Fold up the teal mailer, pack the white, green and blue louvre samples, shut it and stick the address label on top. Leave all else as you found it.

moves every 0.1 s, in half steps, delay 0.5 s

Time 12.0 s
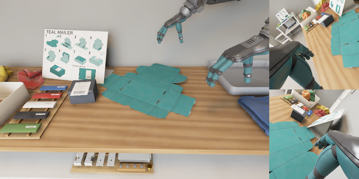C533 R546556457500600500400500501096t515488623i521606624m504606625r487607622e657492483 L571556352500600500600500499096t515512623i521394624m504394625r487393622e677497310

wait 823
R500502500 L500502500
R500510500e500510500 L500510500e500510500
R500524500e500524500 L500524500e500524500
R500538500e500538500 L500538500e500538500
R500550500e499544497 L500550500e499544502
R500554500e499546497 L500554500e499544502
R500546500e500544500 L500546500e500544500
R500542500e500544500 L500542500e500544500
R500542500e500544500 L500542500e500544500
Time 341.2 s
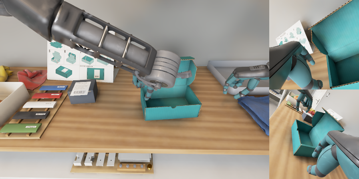C533 R593583375476597510411474537014t515527624i515567625m507543574r490540566e658473413 L509578368490596525536526411029t515484624i515423625m506457574r490460566e446491324

hold
hold
hold
hold
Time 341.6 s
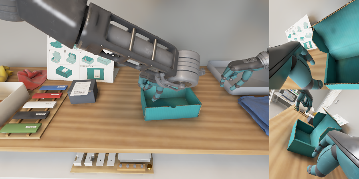C533 R596583387475597506406474521014t515527624i515567625m507543574r490540566e653473435 L514578366486596522552526419029t515484624i515423625m506457574r490460566e459491312

hold
L476500504498504499500
L451500510498506499500i500499500
L421502514496510500500
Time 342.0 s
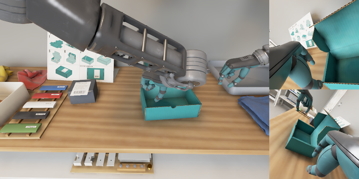C533 R596583390474597505405474518014t515527624i515567625m507543574r490540566e652473437 L515578366485596522555526420029t515484624i515423625m506457574r490460566e460491311

L405504516494514499500t500501500
L394502519494516499500
L389502520494516499500i500499500
L387502522494516499500
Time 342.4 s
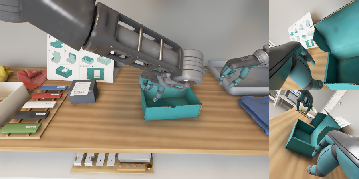C533 R596583390474597505405474518014t515527624i515567625m507543574r490540566e652473437 L510578367487597521553525419030t515484624i515422625m506457574r490460566e456490311

L387502522494516499500t500501500i500499500
L389502520494514499500e395456543
L389502520494514499500i500499500
L387502522494516499500
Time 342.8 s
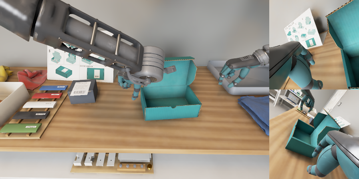C533 R596583390474597505405474518014t515527624i515567625m507543574r490540566e652473437 L489578370490598518544521413031t515485624i515422625m506457574r490460566e435484312

L387502522492516497500t500501500i500499500
L389502520492516497500
L387502522494514499500t500502500i500499500
L389504520494514499500
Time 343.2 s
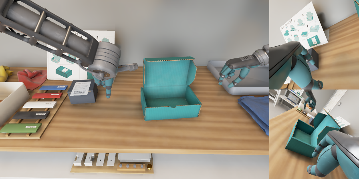C533 R596583390474597505405474518014t515527624i515567625m507543574r490540566e652473437 L465579375493599514534516407032t514486624i515421625m506457574r490460566e413475321

L389504520494516499500i500499500
L387502522494516499500
L386502521492516497500i500499500
L389504520492516497500
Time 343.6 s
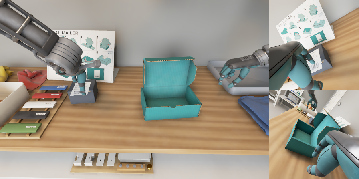C533 R596583390474597505405474518014t515527624i515567625m507543574r490540566e652473437 L442579379496599510523511403033t514487624i515420625m506457574r490460566e397462333

L389508520494514499500t500501500i500499500
L394522519496514500500
L403540515496512500500
L426564508496508500500t501501500
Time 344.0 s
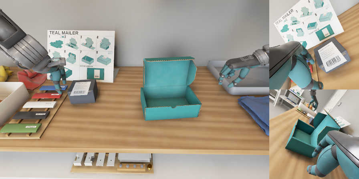C533 R596583390474597505405474518014t515527624i515567625m507543574r490540566e652473437 L418580384499600505512505401035t514488624i515419625m506457574r490460566e389450344

L450578504
L471572501
L481554500
L490528501
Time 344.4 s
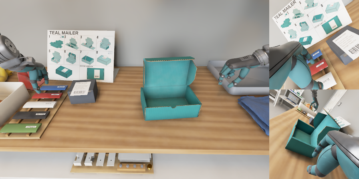C533 R596583390474597505405474518014t515527624i515567625m507543574r490540566e652473437 L396585388500600501501501400036t514488624i515418625m506457574r490460566e389449345

hold
hold
L501500498
L500502500
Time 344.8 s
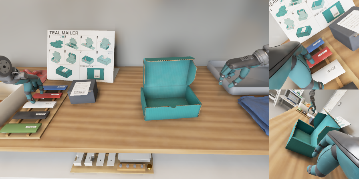C533 R596583390475597505405474518014t515527624i515567625m507543574r490540566e652473437 L388599388500600500500500400036t515489624i515418625m506457574r490460566e394465339

L500514500
L500528500
L501532498
L500528500
L498524499
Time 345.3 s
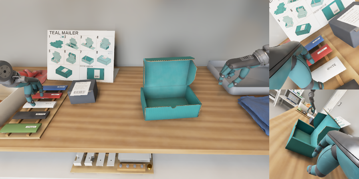C533 R596583390474597505405474518014t515527624i515567625m507543574r490540566e652473437 L388600388500600500500500400036t515489624i515418625m506457574r490460566e395467339

L500522500
L501514498
hold
L498502499
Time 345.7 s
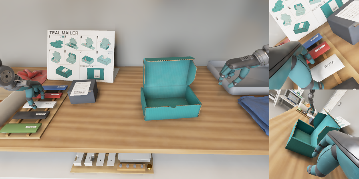C533 R596583390474597505405474518014t515527624i515567625m507543574r490540566e652473437 L388605388500600500500500400036t515489624i515418625m506457574r490460566e397473340

Li500499500
hold
L500504500
L500506500
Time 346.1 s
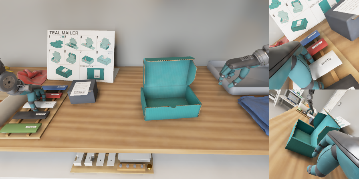C533 R596583390474597505405474518014t515527624i515567625m507543574r490540566e652473437 L388609388500600501500501400036t515489624i515418625m506457574r490460566e398476340

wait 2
Lt499499500i499498500
L501500498
L501492498
L500488500
hold
Li500501500
hold
L500500500
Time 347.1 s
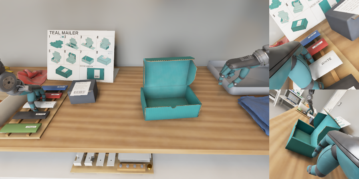C533 R596583390474597505405474518014t515527624i515567625m507543574r490540566e652473437 L388609388500600501500501400037t515489624i515417625m506457574r490460566e398475340

Lt500490500i500511500
Lt501496500i501505500m500500499
Lt501497500i501503500m500499500
Li500502500
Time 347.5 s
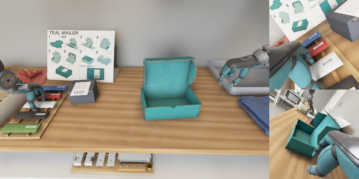C533 R596583390474597505405474518014t515527624i515567625m507543574r490540566e652473437 L388607388500600500500500400036t514489624i515417625m506457574r490460566e398474340

Lt500495500i500507500m500500499r500500499
Li500507499m500500497r500500497
Lt500494499i501507499
Lt500493499m500500497r500500497
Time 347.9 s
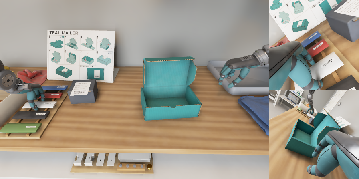C533 R596583390474597505405474518014t515527624i515567625m507543574r490540566e652473437 L388607388500600500500500400029t515484624i515423625m506456574r490460566e398474340

Lm500500497r500500497
Lm500500497
Lm500500497r500499498
L500490500
L500474500
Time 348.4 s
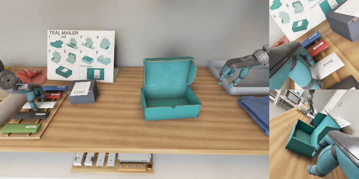C533 R596583390474597505405474518014t515527624i515567625m507543574r490540566e652473437 L388607388500600500500500400027t515483624i515426625m506456571r490460563e398474340

L506456499
L514438500
L534430498
L554430496501496498500
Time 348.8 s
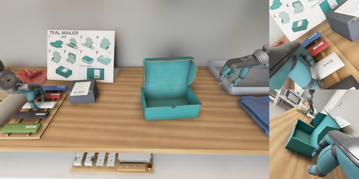C533 R596583390474597505405474518014t515527624i515567625m507543574r490540566e652473437 L388607388500600500500500400027t515483624i515426625m506456567r490459560e398473340

L576444491501492498500
L592464484500490500500
L603480479502488501500
L608492478502486501500
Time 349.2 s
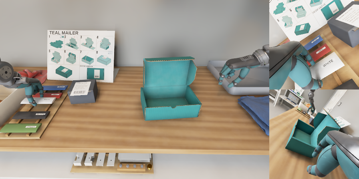C533 R596583390474597505405474518014t515527624i515567625m507543574r490540566e652473437 L390597388500600500500500400027t515483624i515426625m506456567r490459560e393461339

L607498479502486501500t501494499i500506499r500499499
L607498479501488498500
L605498478501488498500e528538466
L605498478503486499500
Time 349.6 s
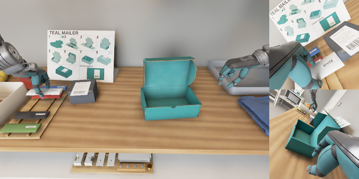C533 R596583390474597505405474518014t515527624i515567625m507543574r490540566e652473437 L407586385500600501506501400027t515483624i515426625m506456567r490459560e390452342

L607498479502486501500
L608498478502488501500
L607498479503488499500
L607498479503486499500
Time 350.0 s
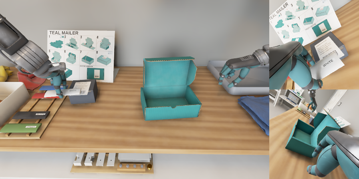C533 R596583390474597505405474518014t515527624i515567625m507543574r490540566e652473437 L429585380500600502516502401027t515483624i515426625m506456567r490458559e395459335

L608498478500486500500e570550459
L607498479500488500500e567552471
L605498483503490499500e572548474
L606500486503492499500e581544472
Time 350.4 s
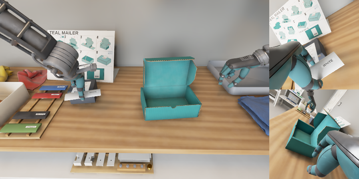C533 R596583390474597505405474518014t515527624i515567625m507543574r490540566e652473437 L451585376499600503525503403027t515483624i515426625m506456567r490458559e406469325

L609502488e584540475
L608504497502502501500e582540482
L608504501502510501500
L606506507503516499500
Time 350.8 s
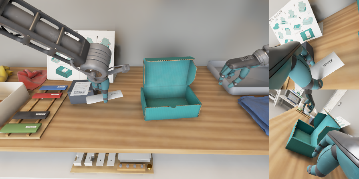C533 R596583390474597505405474518014t515527624i515567625m507543574r490540566e652473437 L474585372498600504534504406027t515483624i515426625m506456567r490458559e421480318

L606508512503520499500
L605508516503522499500
L604508515501522498500
L598508514501522498500
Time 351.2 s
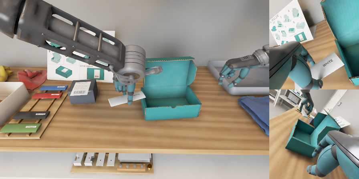C533 R596583390474597505405474518014t515527624i515567625m507543574r490540566e652473437 L497585370498600506535506407027t515483624i515426625m506456567r490458559e439488313

L581508513502520501500e549528519
L564506511502516501500e538522519
L541504506
L520500503499504497500
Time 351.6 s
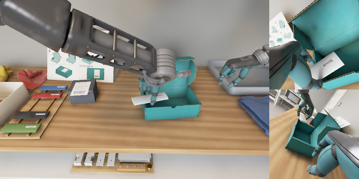C533 R596583390474597505405474518014t515527624i515567625m507543574r490540566e652473437 L519587372498600508522508403027t515483624i515426625m506456567r490458559e453495315

L504500500
hold
hold
L501506517
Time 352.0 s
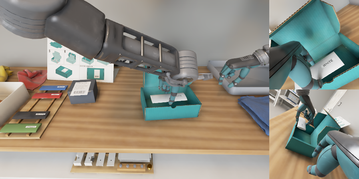C533 R596583390474597505405474518014t515527624i515567625m507543574r490540566e652473437 L535588375499600509509509401027t515483624i515426625m506456567r490458559e462499318

L501516536
L502532553503500502500
L500546557506500501500
L498558556507500500500
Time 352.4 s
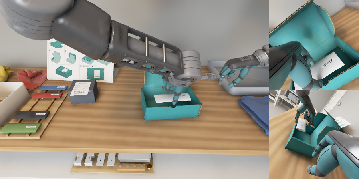C533 R596583390474597505405474518014t515527624i515567625m507543574r490540566e652473437 L537588375500600509508509401027t515483624i515426625m506456567r490458559e462500318

L495560549507500500500
L495554539
L496544528
L498534518
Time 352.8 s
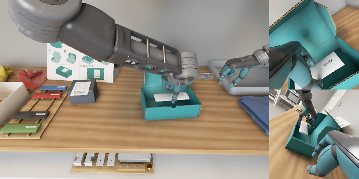C533 R596583390474597505405474518014t515527624i515567625m507543574r490540566e652473437 L537593383499599510508510401027t515483624i515426625m506456567r490458559e466504323

L500524507
L500512500
Lt500495500i501505500
L498502499t500498500i500502500
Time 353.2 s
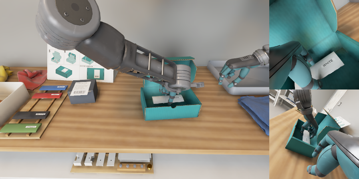C533 R596583390474597505405474518014t515527624i515567625m507543574r490540566e652473437 L536605393499599514508514401027t515483624i515426625m506456567r490458559e469510331

Lt500501500i500499500
Lt500504500i500497500
Lt500505500i500496500
Lt500505500
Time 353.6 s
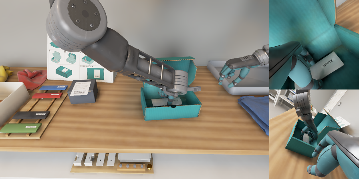C533 R596583390474597505405474518014t515527624i515567625m507543574r490540566e652473437 L536609394499599514508514401027t515483624i515426625m506456567r490458559e470511333

Lt500505500
Lt500506500
Lt500506501
Lt500506501
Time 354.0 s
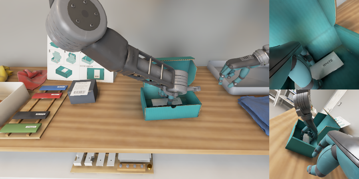C533 R596583390474597505405474518014t515527624i515567625m507543574r490540566e652473437 L536609394499599514508514401029t515483624i515423626m506456567r490458559e470511333

Lt500506501
Lt500507500
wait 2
L499484490t500506500e489496491
L499462478t501506500e483486478
L502440463497500501500t500499500i500498500m500500503r500501502e479474461
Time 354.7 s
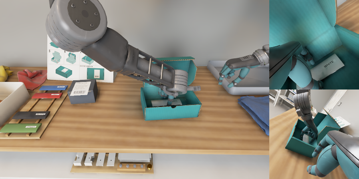C533 R596583390474597505405474518014t515527624i515567625m507543574r490540566e652473437 L536609395499599514508514401034t515487624i515421626m506456567r490458559e470511333

L504428448496500500500t500495500m500500505r500501505
L497428432494500499500m500500506r500501505
L485436425493498500500r500501505
L460450428494494501500
L435464438497490501500m500500501
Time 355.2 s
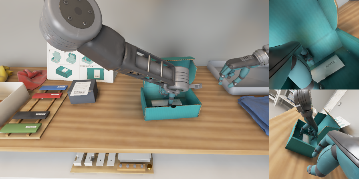C533 R596583390474597505405474518014t515527624i515567625m507543574r490540566e652473437 L536602390499599513508513401039t516493624i515420626m506456567r490458559e467508328

L410478458500482500500m500500501
L398484479500476500500i500499500e431468486
L396488489497474501500
L393488490497476501500t500501500
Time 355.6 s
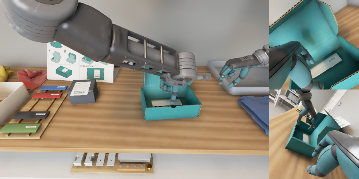C533 R596583390474597505405474518014t515527624i515567625m507543574r490540566e652473437 L533588376499600508510508401035t515488624i515419626m506456573r490460565e460499317

L392490487497480501500
L392490487497484501500
L392492487499490502500
L394494486500494500500e414458522
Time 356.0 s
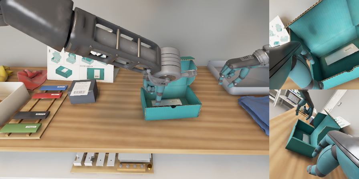C533 R596583390474597505405474518014t515527624i515567625m507543574r490540566e652473437 L513584370499600507525507403035t515488624i515419626m506456574r490460566e445491313

L394496486498502499500e402462540
L392498485497508501500e402456548
L392498485499512502500
L393498483499512502500
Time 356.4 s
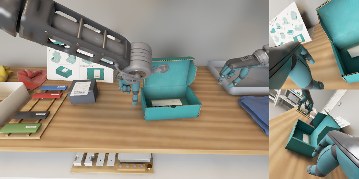C533 R596583390474597505405474518014t515527624i515567625m507543574r490540566e652473437 L490582367498600505536505407036t515488624i515418626m506456574r490460566e430482314

L393500483498512499500
L393500483498514499500
L391498482497514501500
L393498483499514502500
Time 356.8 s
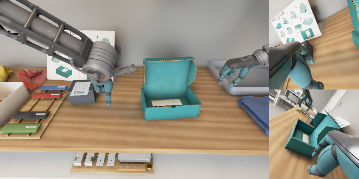C533 R596583390474597505405474518014t515527624i515567625m507543574r490540566e652473437 L467581364499600504532504405036t515489624i515418626m506456574r490460566e410473323

L393498483500514500500
L393500483498514499500
L393498483497514501500
L393498483497512501500
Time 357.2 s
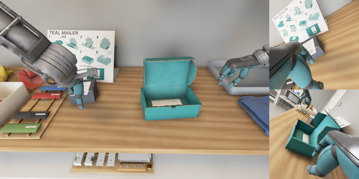C533 R596583390474597505405474518014t515527624i515567625m507543574r490540566e652473437 L445581360499600503523503403036t515489624i515418626m506456574r490460566e397460333

L393500483497512501500
L393506483498514499500
L398522486500512500500
L409542488500510500500
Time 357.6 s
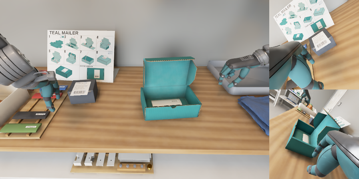C533 R596583390474597505405474518014t515527624i515567625m507543574r490540566e652473437 L422581356500600502512502401036t515489624i515418626m506456574r490460566e391451341

L434564492
L455576496499502502500
L475568499
L483550501
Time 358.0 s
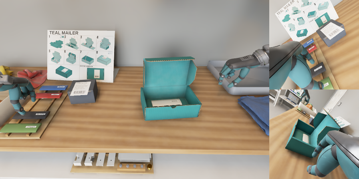C533 R596583390474597505405474518014t515527624i515567625m507543574r490540566e652473437 L400583353500600501503501400036t515489624i515418626m506456574r490460566e389448344

L490526501
hold
hold
hold
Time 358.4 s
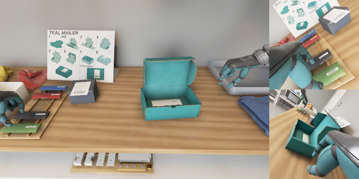C533 R596583390475597505405474518014t515527624i515567625m507543574r490540566e652473437 L389597352500600501500501400036t515489624i515418626m506456574r490460566e395461337

hold
L501518498
L503534499
L506538499
L502530501
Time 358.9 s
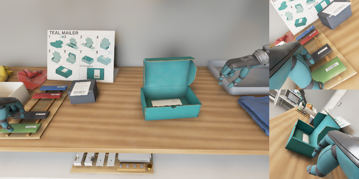C533 R596583390474597505405474518014t515527624i515567625m507543574r490540566e652473437 L388600352500600500500500400036t515489624i515418626m506456574r490460566e396464336

L498518499
hold
hold
hold
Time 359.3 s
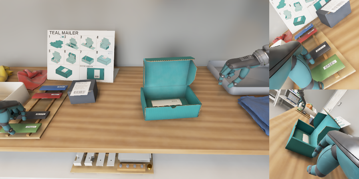C533 R596583390474597505405474518014t515527624i515567625m507543574r490540566e652473437 L388605352500600500500500400036t515489624i515418626m506456574r490460566e399470334

L500498500
hold
L500498500
hold
hold
